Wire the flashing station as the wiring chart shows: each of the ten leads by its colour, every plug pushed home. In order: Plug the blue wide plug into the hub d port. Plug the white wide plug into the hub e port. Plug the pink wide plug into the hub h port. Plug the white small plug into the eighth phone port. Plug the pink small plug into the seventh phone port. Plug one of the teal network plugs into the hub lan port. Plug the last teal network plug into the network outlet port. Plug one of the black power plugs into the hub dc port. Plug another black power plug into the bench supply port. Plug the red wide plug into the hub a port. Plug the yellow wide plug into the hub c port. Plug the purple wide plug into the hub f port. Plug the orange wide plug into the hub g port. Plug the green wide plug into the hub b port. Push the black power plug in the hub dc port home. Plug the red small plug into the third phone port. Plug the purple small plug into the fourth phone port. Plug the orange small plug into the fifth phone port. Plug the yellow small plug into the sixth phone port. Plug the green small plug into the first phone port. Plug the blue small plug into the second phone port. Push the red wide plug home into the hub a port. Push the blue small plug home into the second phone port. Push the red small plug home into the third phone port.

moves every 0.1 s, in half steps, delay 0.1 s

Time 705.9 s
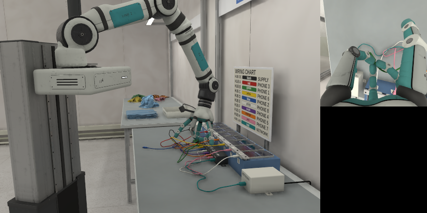C509 R539584538475593472563538568008t500491630i594470643m509509632r491509632l406469643e504443523

hold
B499501499
B497502499
B495504498
B494506497
B492507496
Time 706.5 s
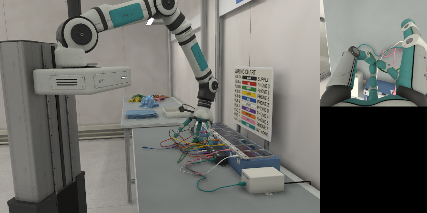C509 R539584538475593472563538568008t500491630i594470643m509509632r491509632l406469643e503443524

B490508495
B488510494
B487512493
B485513492
B483514492
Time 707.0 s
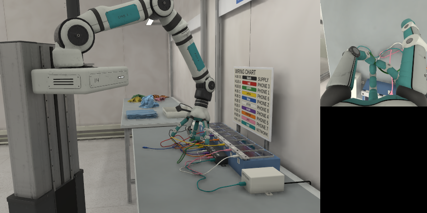C509 R535584542474593473564538567008t500491630i594470643m509509632r491509632l406469643e500443529

B482515491
B481517490
B479519489
B477520488
B476521488
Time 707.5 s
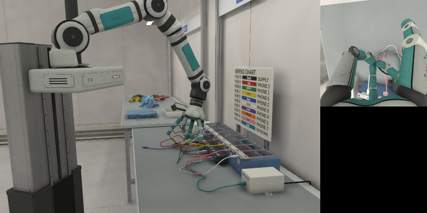C509 R530584549473593474567538564008t500491630i594470643m509509632r491509632l406469643e494443537

B474522487
B473524486
B472525485
B470526485
B469527485
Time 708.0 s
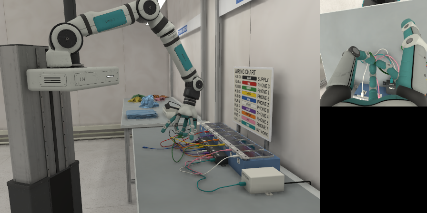C509 R523584560472593475570538561008t500491630i594470643m509509632r491509632l406469643e486443550

B468528484
B467529483
B466530482
B465531482
B464531482
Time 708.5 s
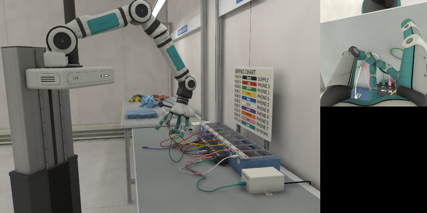C509 R514584573470593477574538556008t500491630i594470643m509509632r491509632l406469643e477443565

B463532481
B463533481
B462534480
B461534480
B461535480
